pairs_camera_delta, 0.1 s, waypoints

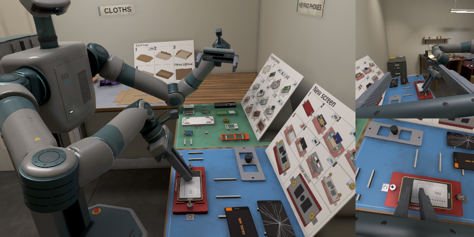R 31 181 895, 57 76 32, -4 41 -91, 21. L 143 -199 1041, -21 48 -85, -98 -14 17, 128. Camera 576, -7 -91 -42

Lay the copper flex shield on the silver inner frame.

R: position x=-1 y=-14 z=-8 rotation rx=+0.5 ry=+0.3 rz=-0.2 | L: position x=+0 y=+0 z=+0
